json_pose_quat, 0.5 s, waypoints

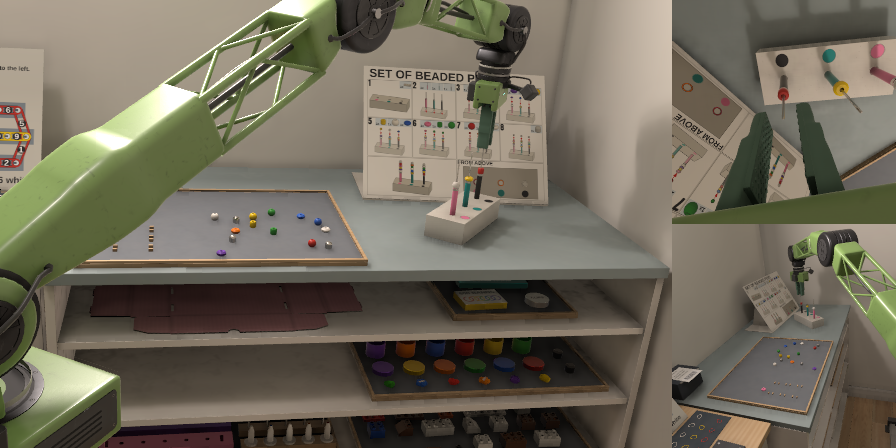R 1079 -339 156, 0 0 -100, -100 -5 0, 24. Base. Camera -543 -702 579, 86 36 -35, 41 -91 8
{"arm": {"position": [1.079, -0.339, 0.156], "rotation": [0.000, -0.726, 0.688, -0.002], "gripper": 0.024}, "base": [0.000, 0.000, 0.000]}

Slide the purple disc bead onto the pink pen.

{"arm": {"position": [0.997, -0.283, 0.183]}}
